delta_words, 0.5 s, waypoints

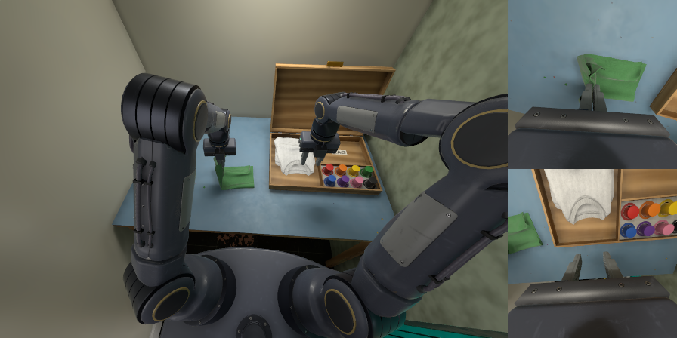R 198 527 399, 0 100 0, 100 0 -6, 41. L -129 607 451, -8 100 0, 99 8 11, 3. Base. Head 5 55. Camera 709, 0 82 57, 100 0 0

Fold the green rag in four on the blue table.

R right 0 L right 10 down 4 near 3 ccw 1 tipleft 1 close 3 E499500
